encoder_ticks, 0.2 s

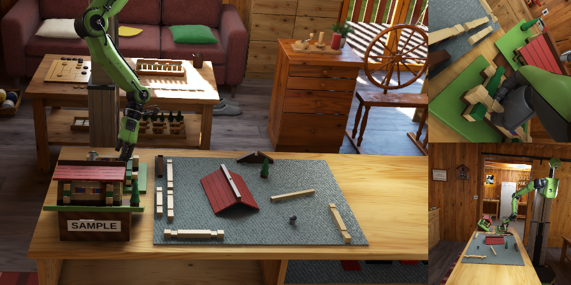R joints -52 41 89 -63 110, -5 -517 67, -33 1 -94, 2 -100 -2, 14, tips 15 32 124, 24 61 125, 6 61 125, -10 43 56. Torso joints 935. Base. Camera 98 -2123 1036, 12 87 -49, 99 -9 8
1459,2518,3063,1334,3295,14,15,32,124,24,61,125,6,61,125,-10,43,56,935,0,0,2048

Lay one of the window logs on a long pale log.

1460,2517,3062,1335,3294,13,16,32,124,24,62,126,6,62,125,-10,43,56,935,0,0,2048
